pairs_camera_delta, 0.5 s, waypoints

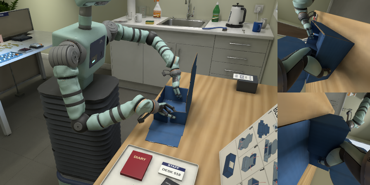R 173 115 1074, 81 58 6, 32 -53 79, 0, tips 13 31 105, 17 42 105, 3 44 105. L 238 17 1273, 42 84 34, 23 -46 86, 21, tips 12 -24 104, 17 -58 105, 3 -57 105. Base. Camera 658, -1 -88 -48

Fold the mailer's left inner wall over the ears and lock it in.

R: position x=+1 y=+4 z=+1 rotation rx=-0.2 ry=+0.2 rz=-0.6 thumb thumb_x=+5 thumb_y=+15 thumb_z=-5 index index_x=+0 index_y=-7 index_z=-4 middle middle_x=+0 middle_y=-2 middle_z=-1 | L: position x=+1 y=+1 z=+4 rotation rx=+0.6 ry=+0.9 rz=-0.6 grip=-16 thumb thumb_x=+4 thumb_y=-24 thumb_z=-9 index index_x=+0 index_y=+14 index_z=-4 middle middle_x=+1 middle_y=+11 middle_z=-3 | base forward=+0 left=+0 turn_left=+0.0
